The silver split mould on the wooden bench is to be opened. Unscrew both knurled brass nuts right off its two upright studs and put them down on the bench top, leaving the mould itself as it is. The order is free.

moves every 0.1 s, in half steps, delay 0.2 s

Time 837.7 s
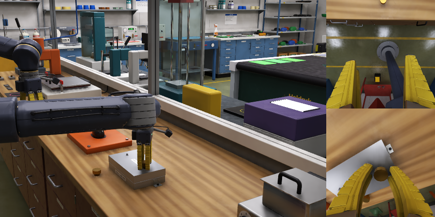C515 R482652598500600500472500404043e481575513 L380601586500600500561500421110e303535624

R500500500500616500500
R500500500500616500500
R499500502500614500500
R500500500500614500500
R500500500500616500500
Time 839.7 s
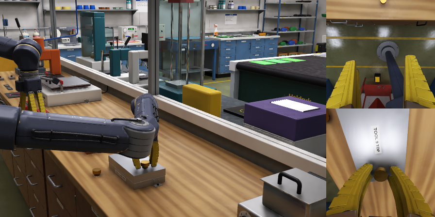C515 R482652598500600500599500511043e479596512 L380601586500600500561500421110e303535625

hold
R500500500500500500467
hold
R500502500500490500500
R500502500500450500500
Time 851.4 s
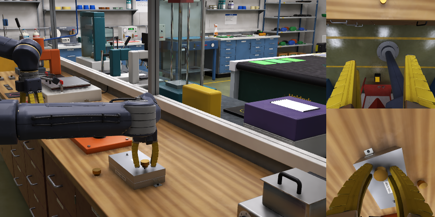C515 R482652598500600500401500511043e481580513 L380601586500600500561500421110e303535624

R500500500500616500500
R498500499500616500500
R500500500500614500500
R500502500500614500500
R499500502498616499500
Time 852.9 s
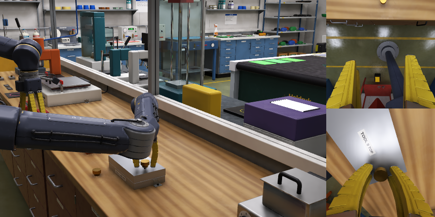C515 R482652598500600500600500492043e479595512 L380601586500600500561500421110e303535624

R500500500498500499460
hold
hold
hold
R499502502502492501500
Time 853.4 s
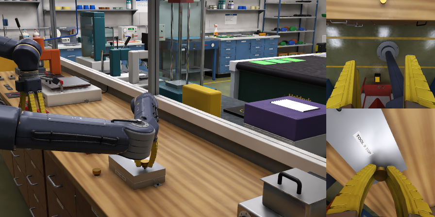C515 R482651598500600500600500491023e479595512 L380601586500600500561500421110e303535624

R499502502502452501500
R499502502500408500500
R500502500500386500500
R500502500500384500500
R499502502500384500500
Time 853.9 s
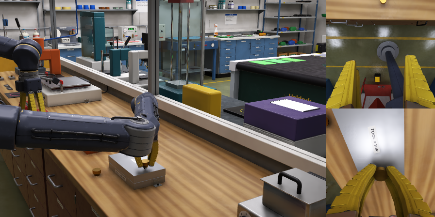C515 R482651598500600500589500546022e480591512 L380601586500600500561500421110e303534624

R499502502500384500500
R499502502502384501500
R500502503502384501500
R500502503500384500500
R500502503501384498500
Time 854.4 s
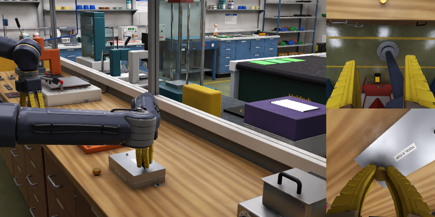C515 R482651598500600500501500600022e481585512 L380601586500600500561500421110e303534624

R500502503502384501500
R500502503500384500500
R500502503500384500500
R500502503500384500500
R500502503500386500500
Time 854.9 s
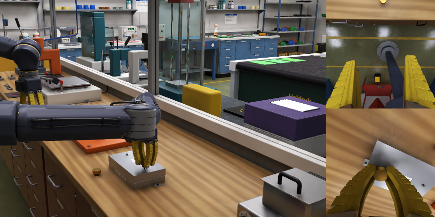C515 R482651598500600500412500548022e481580512 L380601586500600500561500421110e303534624

R500502503500384500500
R500502503500384500500
R498504503499384502500
R498504503499384502500
R499504502500384500500
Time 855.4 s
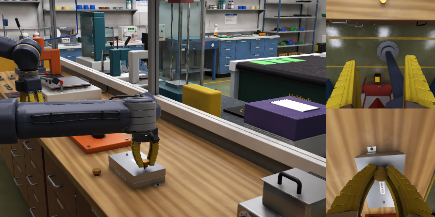C515 R482651598500600500416500445022e481576513 L380601586500600500561500421110e303534624

R499502502500384500500
R499502502500384500500
R499504502500384500500
R499502502500394500500
R499502502500432500500
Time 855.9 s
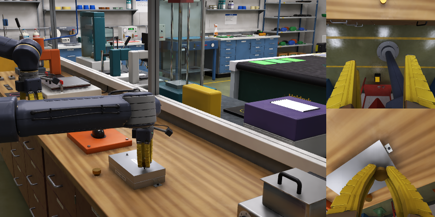C515 R482651598500600500509500400022e481572514 L380601586500600500561500421110e303534624

R499502502500474500500
hold
hold
R499498502
R499492502
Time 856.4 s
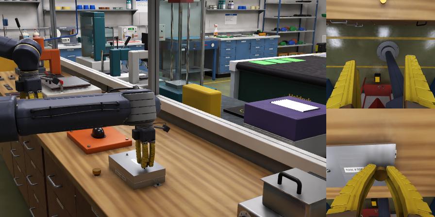C515 R482651598500600500539500408022e481571514 L380601586500600500561500421110e303534624

R499492502
hold
hold
hold
R493484495
R482470487
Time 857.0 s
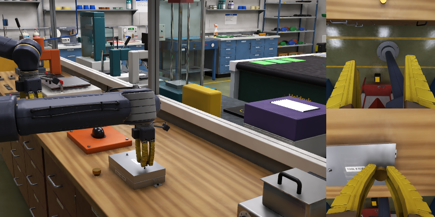C515 R482650598500600500539500408022e481571514 L380601586500600500561500421110e303534624

R456470472
R430482456
R416492449
R411502445
R416522449
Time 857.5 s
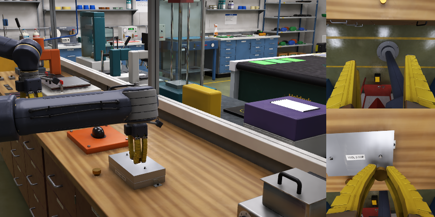C515 R470645591501600501538500408022e483568506 L380601586500600500561500421110e303535625

R426546456
R450574470
R476588486
R492580494
R498558499
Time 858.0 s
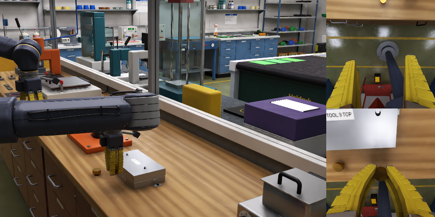C515 R452656580500600500538500408022e483575504 L380601586500600500561500421110e303535625

R500538500
R500524500
R500512500
hold
hold
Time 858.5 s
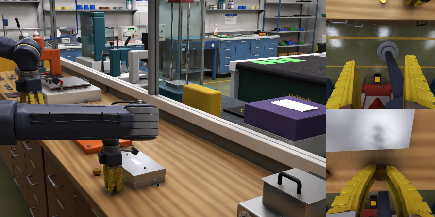C515 R452668580500600500538500408022e483580505 L380601586500600500561500421110e303534624

R500506500498500499530
hold
R500506500500500500500
hold
hold
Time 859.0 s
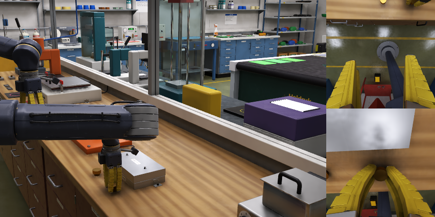C515 R452668580500600500538500408025e483580505 L380601586500600500561500421110e303534624

hold
hold
hold
R500492500
R500478500
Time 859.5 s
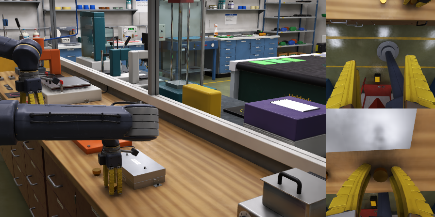C515 R452669580500600500538500408051e483580505 L380601586500600500561500421110e303534624

R498458499
R497440498
R492424494
R482414487
R471414482
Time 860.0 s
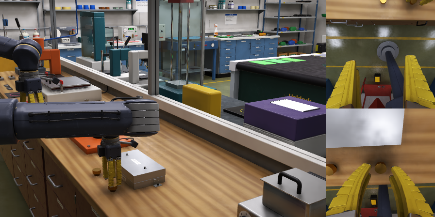C515 R451656579500600500538500408051e484574502 L380601586500600500561500421110e303535625

R465424480
R467442482
R473458483
R484476489
R493490495
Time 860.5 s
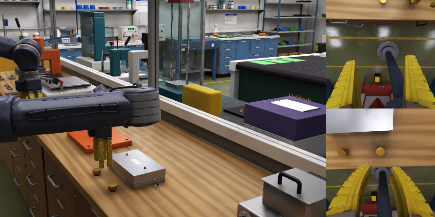C515 R443638574500600501538500408051e484566499 L380601586500600500561500421110e303535625

hold
hold
hold
hold
hold
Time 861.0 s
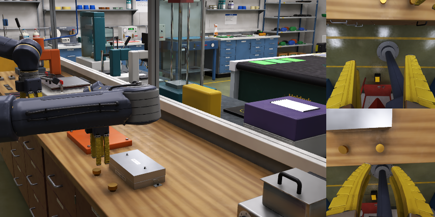C515 R442636574500600500538500408051e484565499 L380601586500600500561500421110e303534624

hold
hold
hold
hold
hold
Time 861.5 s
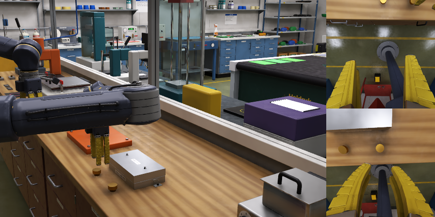C515 R442636574500600500538500408051e484565499 L380601586500600500561500421110e303534624

done
